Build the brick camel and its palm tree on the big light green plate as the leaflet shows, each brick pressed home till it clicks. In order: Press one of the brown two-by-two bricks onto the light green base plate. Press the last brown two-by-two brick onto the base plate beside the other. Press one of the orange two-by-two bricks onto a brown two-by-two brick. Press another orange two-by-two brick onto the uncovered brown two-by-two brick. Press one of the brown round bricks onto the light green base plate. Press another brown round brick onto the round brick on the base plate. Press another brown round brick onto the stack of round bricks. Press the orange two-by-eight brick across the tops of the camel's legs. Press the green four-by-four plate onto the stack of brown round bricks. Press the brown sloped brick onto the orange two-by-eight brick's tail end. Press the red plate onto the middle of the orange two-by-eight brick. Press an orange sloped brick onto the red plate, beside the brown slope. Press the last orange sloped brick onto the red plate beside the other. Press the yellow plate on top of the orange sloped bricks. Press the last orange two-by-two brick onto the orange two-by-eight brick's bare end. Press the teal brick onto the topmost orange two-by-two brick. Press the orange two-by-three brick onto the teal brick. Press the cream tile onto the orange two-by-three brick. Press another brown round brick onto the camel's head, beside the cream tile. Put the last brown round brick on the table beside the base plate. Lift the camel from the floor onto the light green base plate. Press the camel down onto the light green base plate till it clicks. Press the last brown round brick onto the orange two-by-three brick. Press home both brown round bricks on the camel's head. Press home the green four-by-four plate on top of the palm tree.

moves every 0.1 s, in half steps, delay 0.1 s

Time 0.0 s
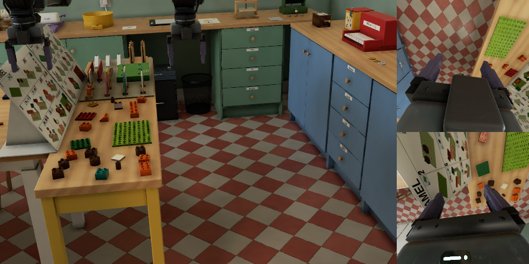C523 R369593593500600500600500510094e370546683 L486601623500600500401500490094e493554713

hold
B500499502
B499497507
B498495513
B497492520
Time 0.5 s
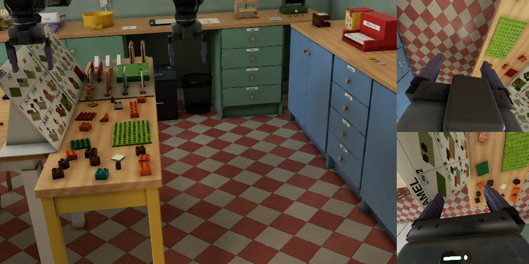C523 R371593592500600500599500512094e370546682 L488601624500600500401500488094e492554715

B496489527
B495486534
B494484540
B493482545
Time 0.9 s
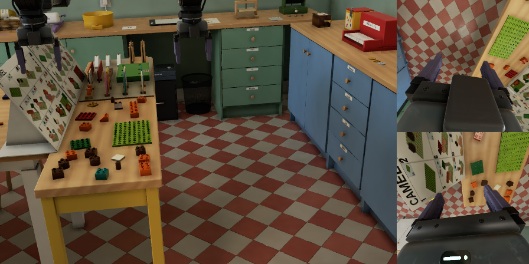C523 R378593589500600500598500520094e370546679 L492601631500600500402500479094e490554720

B493480550
B492478555
B491475561
B491473565
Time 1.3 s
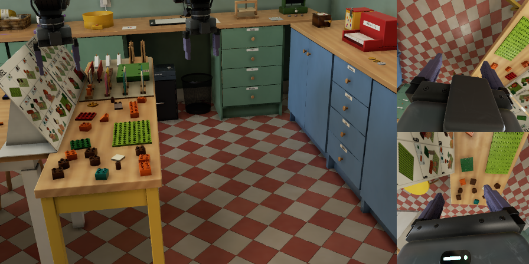C523 R394593584500600500593500536094e372546672 L500601644500600500407500464094e483554731

B491472569
B491471572
B490470575
B490469578
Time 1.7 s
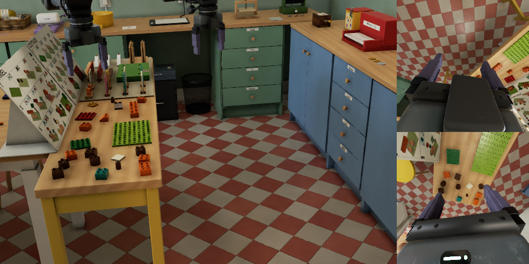C523 R420593582500600500581500558094e376546661 L507601667500600500419500442094e467554748

B490468579
B489467581
B489466582
B489467581
